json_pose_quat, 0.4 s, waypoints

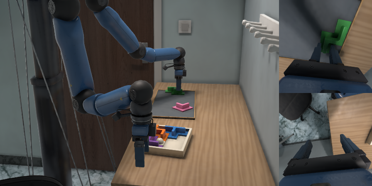R 399 -446 135, 0 0 -100, 0 100 0, 94. L 470 604 50, 0 0 -100, 0 100 0, 30. Base. Camera 560 -1437 682, -16 94 -31, 99 16 -2
{"right": {"position": [0.399, -0.446, 0.135], "rotation": [0.001, 0.000, 1.000, -0.001], "gripper": 0.094}, "left": {"position": [0.470, 0.604, 0.050], "rotation": [0.000, 0.000, -1.000, 0.000], "gripper": 0.030}, "base": [0.000, 0.000, 0.000]}

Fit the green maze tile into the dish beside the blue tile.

{"left": {"position": [0.469, 0.603, 0.033], "rotation": [0.000, 0.005, -1.000, 0.000]}}
